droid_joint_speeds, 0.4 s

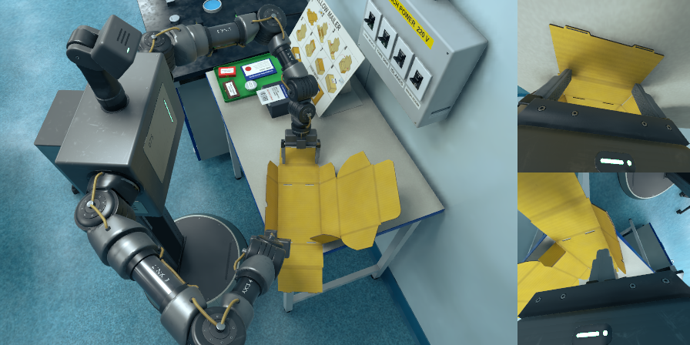R joints 98 44 -123 123 -35 -3 75, 430 -171 1004, 4 48 -88, -100 5 -1, 0. L joints 80 38 -112 97 -44 1 59, 503 195 897, 2 -38 -92, 100 6 0, 109. Torso joints 850. Base. Camera 484 -594 2121, -9 51 -86, 99 9 -5

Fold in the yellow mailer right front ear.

[-0.38, 0.05, 0.03, 0.05, -0.07, -0.30, -0.32, 1.00, 0.00, 0.00, -0.01, 0.00, 0.01, 0.00, 0.00, 0.00, 0.002, 0.000, 0.000, 0.000]
